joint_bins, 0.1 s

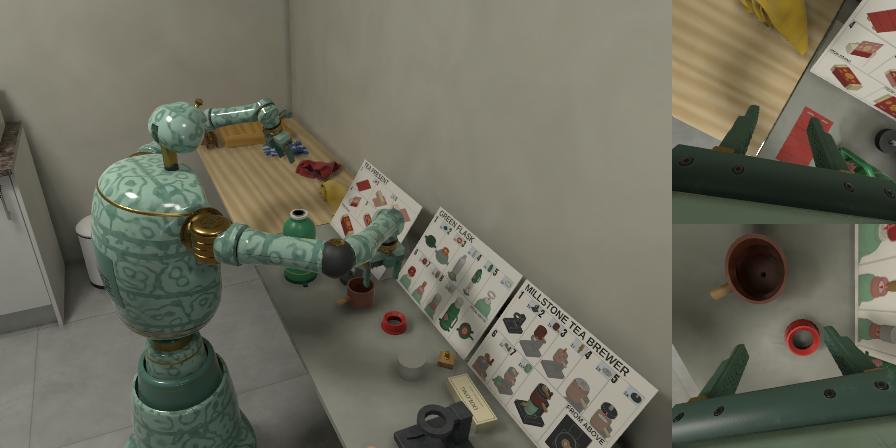R joints 98 55 -98 83 -114 94 -78, 548 -357 915, 1 8 -100, 98 -22 -1, 90. L joints 107 45 -84 89 -134 105 14, 612 272 1073, 37 2 -93, 6 -100 0, 58. Torso joints 294. Base. Camera -369 -1338 1908, 52 68 -51, 80 -60 1

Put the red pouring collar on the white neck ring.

122 125 126 115 129 122 110 208 128 128 128 128 128 128 128 134 128 128 128 128
